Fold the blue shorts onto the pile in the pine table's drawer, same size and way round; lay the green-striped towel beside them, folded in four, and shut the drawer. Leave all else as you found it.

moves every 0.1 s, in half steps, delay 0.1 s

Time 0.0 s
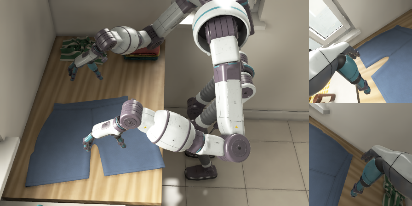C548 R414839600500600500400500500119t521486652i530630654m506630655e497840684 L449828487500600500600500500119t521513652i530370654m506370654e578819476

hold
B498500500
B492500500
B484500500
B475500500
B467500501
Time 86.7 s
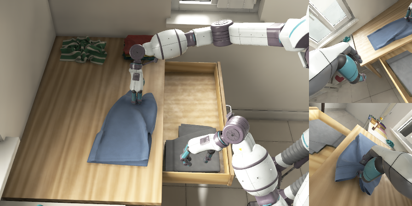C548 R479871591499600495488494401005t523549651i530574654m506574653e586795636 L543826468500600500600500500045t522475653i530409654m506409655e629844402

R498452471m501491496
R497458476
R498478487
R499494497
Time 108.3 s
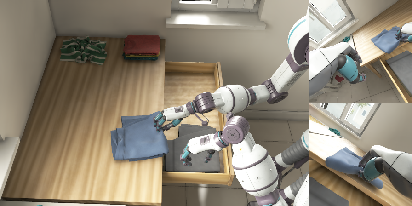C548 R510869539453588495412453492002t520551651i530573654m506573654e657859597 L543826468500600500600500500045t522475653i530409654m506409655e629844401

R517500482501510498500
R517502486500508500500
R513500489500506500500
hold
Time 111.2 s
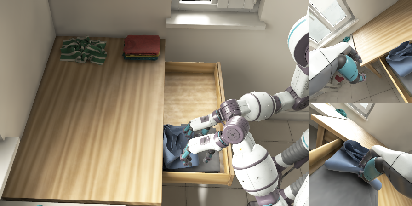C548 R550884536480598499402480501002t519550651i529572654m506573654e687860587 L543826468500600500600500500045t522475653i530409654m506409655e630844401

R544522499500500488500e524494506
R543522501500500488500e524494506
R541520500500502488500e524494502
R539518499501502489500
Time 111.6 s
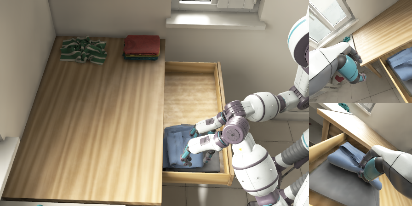C548 R559888536487599500401487501002t519550651i529572654m506573654e693859588 L543826468500600500600500500045t522475653i530409654m506409655e629844401

R538514501500502491500
R536512501500500491500
R536510501500500491500
R532508500500500491500
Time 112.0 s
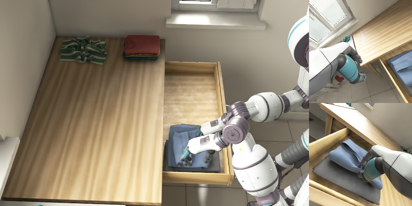C548 R567892536494600500400494502002t519550651i529572654m506573654e698857588 L543826468500600500600500500045t522475653i530409654m506409655e630844401

R530506499499502493500
R526506498499502493500
R523506499501500494500
R513504501500500496500
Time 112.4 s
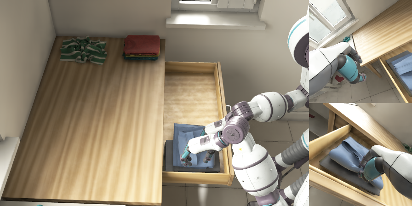C548 R573893536498600500400498503002t519550651i529572654m506573654e702856588 L543826468500600500600500500045t522475653i530409654m506409655e630844401

hold
hold
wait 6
R502500501
R497492501
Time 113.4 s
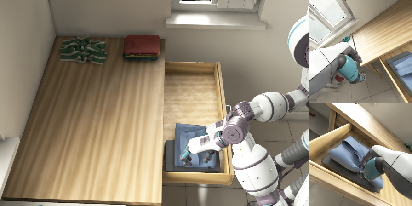C548 R575893536500600500400500503002t519550651i529572654m506573654e702856588 L543826468500600500600500500045t522475653i530409654m506409655e630844401

R493482501
R488470500
R485462498
R482458499
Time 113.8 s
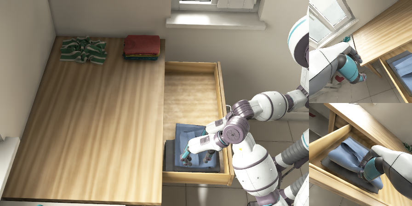C548 R574890536500600500400500503002t519550651i529572654m506573654e701857587 L543826468500600500600500500045t522475653i530409654m506409655e630844401

R479454500
R475452500
R472452501e454512497
R470452500e449512497
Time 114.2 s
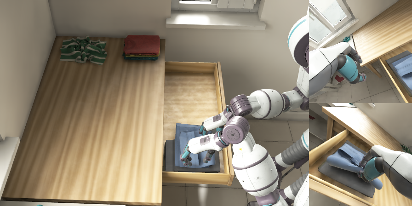C548 R570881536500600500400500503002t519550651i529572654m506573654e694859586 L543826468500600500600500500045t522475653i530409654m506409655e630844401

R470450500
R470454500
R470456500
R470462500e443506512
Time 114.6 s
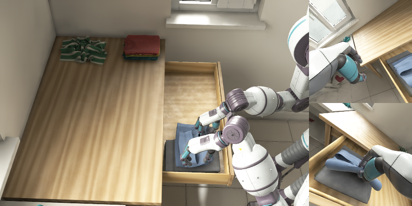C548 R564872536500600500400500503002t519550651i529572654m506573654e684861584 L543826468500600500600500500045t522475653i530409654m506409655e630844401

R472464501e444502519
R476470503e449500522
R482476499e459500516
R489486499e473500515
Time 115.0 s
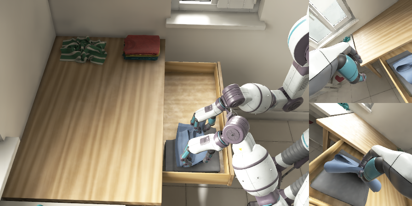C548 R558865536500600500400500503002t519550651i529572654m506573654e673862586 L543826468500600500600500500045t522475653i530409654m506409655e630844401

hold
hold
hold
hold
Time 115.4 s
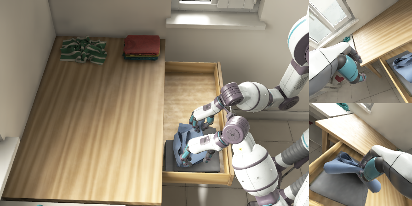C548 R557863536500600500400500503002t519550651i529572654m506573654e670861588 L543826468500600500600500500045t522475653i530409654m506409655e630844401

hold
hold
hold
hold
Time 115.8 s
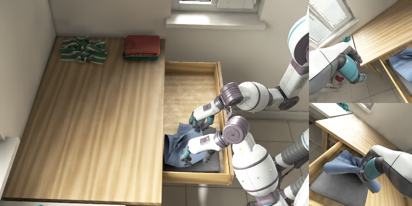C548 R557863536500600500400500503002t519550651i529572654m506573654e670861588 L543826468500600500600500500045t522475653i530409654m506409655e630844401

hold
hold
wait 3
R509506500
R516512500
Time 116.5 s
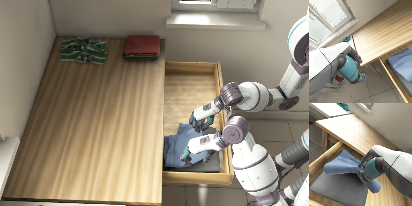C548 R557863536500600500400500503002t519550651i529572654m506573654e670861588 L543826468500600500600500500045t522475653i530409654m506409655e630844401

R525518500
R528522499
R530528499
R530532499
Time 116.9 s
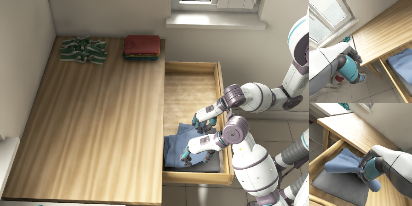C548 R561866536500600500400500503002t519550651i529572654m506573654e676861589 L543826468500600500600500500045t522475653i530409654m506409655e630844401

R532534500
R532538500
R532542500
R528544499
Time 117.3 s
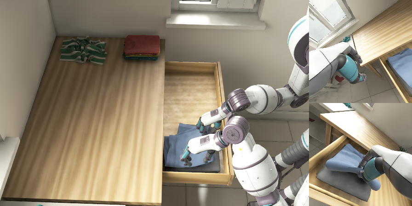C548 R567873536500600500400500503002t519550651i529572654m506573654e685859591 L543826468500600500600500500045t522475653i530409654m506409655e630844401

R525544500
R523546499
R521544500
R518542501e527490513
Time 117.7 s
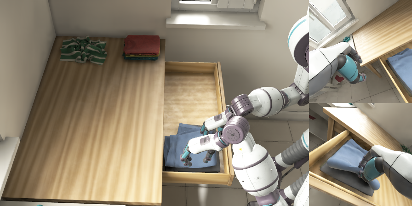C548 R573882535500600500400500503002t519550651i529572654m506573654e694857593 L543826468500600500600500500045t522475653i530409654m506409655e630844401

R513540501
R511538501
R507532499
R507526499
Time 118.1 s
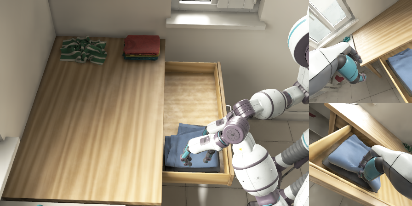C548 R575891536500600500400500503002t519550651i529572654m506573654e699855594 L543826468500600500600500500045t522475653i530409654m506409655e630844401

R504518500
hold
hold
hold
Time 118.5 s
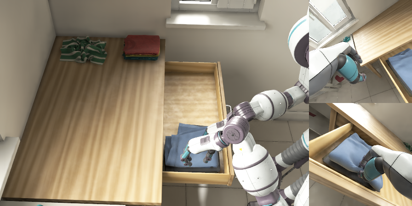C548 R576894536500600500400500503002t519550651i529572654m506573654e700855594 L543826468500600500600500500045t522475653i530409654m506409655e630844401

hold
R500504500t506523490i500483493m500491496
R500502500t504507497i501494497m500499498
R497500501t503489501i501507500m500507500
R497498501t502483502i501511501m500510501
R496496500500500500500t501482502i500512501m500510501
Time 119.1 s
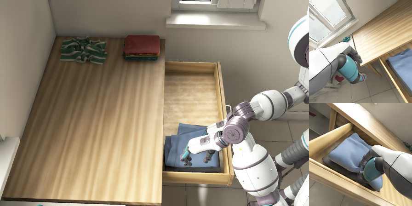C548 R576894536500600500400500503011t521544652i530575653m506577653e700855594 L543826468500600500600500500045t522475653i530409654m506409655e630844401

R498494499t500489501i500509501m500505501
R497494501t500497500i500506500
R497492501i500504500m500501500
R497476501t500497500i500504500m500504500 L503502504
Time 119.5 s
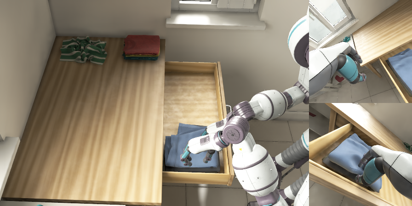C548 R575892536500600500400500503034t521531653i530586654m506584655e699855594 L543826468500600500600500500045t522475653i530409654m506409655e630844401

R497458501500502500500t500494500i500505500m500507500 L505502507
R495442504i500503500 L508502511
R490432506500504500500 L509502512
R483424511500504500500e459512496 L508502514
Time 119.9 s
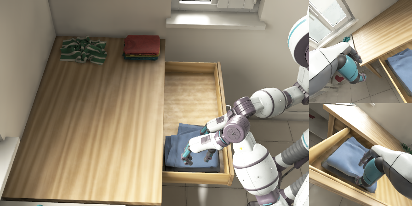C548 R575884536500600500400500504044t521526653i530591654m506590655e698856593 L544827469500600500600500500045t522475653i530409654m506409655e630844402

R477418517500504500500e447514496 L510502515
R469416524501504498500e436516497 L509502516
R461414529501506498500e424516492 L511504517
R453414536500506500500e412514495 L513504518
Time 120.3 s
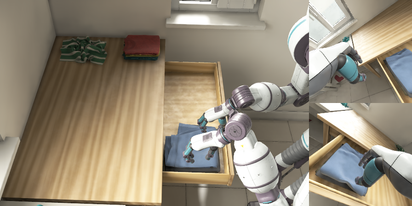C548 R570867540500600500400500507045t521525653i530591654m506591655e688859592 L546827472500600500600500500045t522475653i530409654m506409655e629845403

R447418542500506500500e405512498 L513504518
R441424545e400506500 L512504520
R436428549501504498500e398500503 L512502520
R434436550501506498500e400496507 L513504518
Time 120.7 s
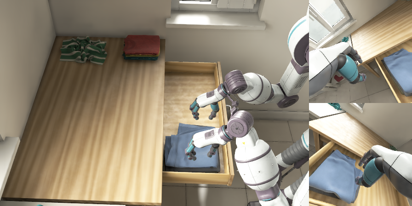C548 R559851548500600500401500510045t521525653i530591654m506591655e670861592 L549828476500600500600500500045t522475653i530409654m506409655e629847406

R435442551500506500500 L514504517
R436448549500504500500 L512504516
R437452548502504501500 L512502516
R441458545502504501500 L509502516
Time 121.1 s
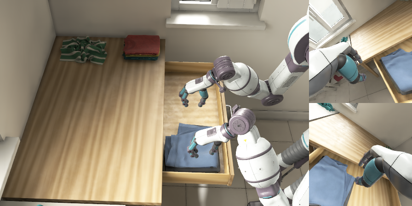C548 R546840558500600499401500514045t521525653i530591654m506591655e651859593 L551829479500600500600500500045t522475653i530409654m506409655e630847408

R446466541500504500500 L508502514
R455472537500504500500 L508502511
R463478530 L507502508
R477486517502502501500
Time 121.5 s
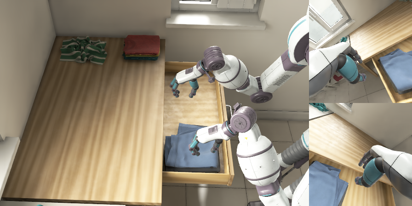C548 R535833566501600500401501517045t521525653i530591654m506591655e638856595 L553829482500600500600500500045t522475653i530409654m506409655e630848410

hold
L500500500
hold
hold
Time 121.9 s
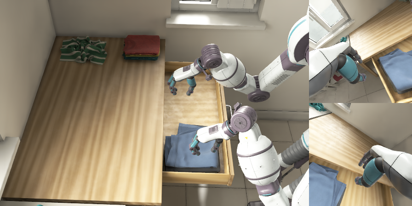C548 R533832567500600500401500517045t521525653i530591654m506591655e635855596 L553829483500600500600500500045t522475653i530409654m506409655e630849410

B500499500
B500495500
B500489500
B500483500
B500477499
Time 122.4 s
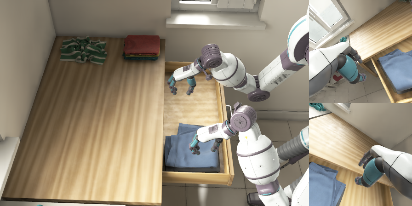C548 R533832569500600500401500517045t521525653i530591654m506591655e635855598 L553829484500600501600500500045t522475653i530409654m506409655e630849412

B500472499
B500468499
B500465500
B500463500
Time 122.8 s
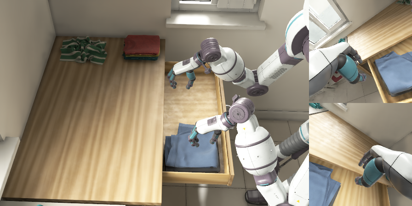C548 R533832580500600500402500517045t521525653i530591654m506591655e635855608 L553829495500600500600500500045t522475653i530409654m506409655e629849423

B500461499
B500461499
B500462499
B500464500
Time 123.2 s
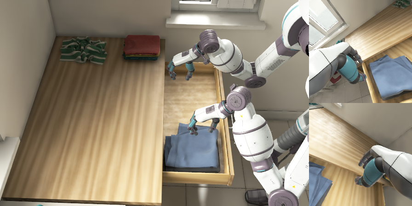C548 R533832596500600500402500517045t521525653i530591654m506591655e635855624 L553829511500600500600500500045t522475653i530409654m506409655e629849438

B500466499
B500469499
B500474499
B500479500
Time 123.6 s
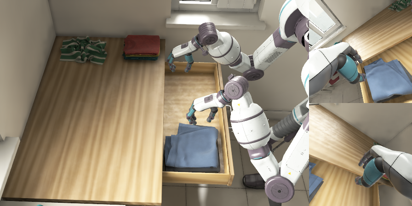C548 R533832610500600500402500518045t521525653i530591654m506591655e635855638 L553829525500600500600500499045t522475653i530409654m506409655e629849452

B500485500
B500491500
hold
hold
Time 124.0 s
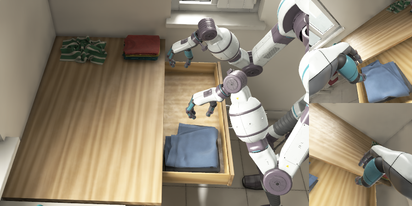C548 R533832617500600500402500518045t521525653i530591654m506591655e635855645 L553829532500600500600500499045t522475653i530409654m506409655e629849459

hold
hold
hold
R483502511500504500500
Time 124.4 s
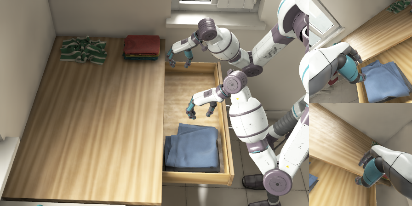C548 R533832617500600500402500518045t521525653i530591654m506591655e635855645 L553829532500600500600500499045t522475653i530409654m506409655e629849459

R463502518501508503500
R445502525503512504500
R439504528503514504500
R430504532502516505500
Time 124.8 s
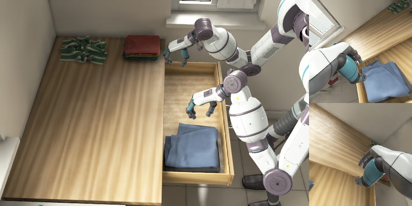C548 R527832620499600501403499522045t521525653i530591654m506591655e632854644 L553829532500600500600500499045t522475653i530409654m506409655e629849459

R422504537503516506500
R416504540503518506500
R412504543503520506500
R408506543505520507500
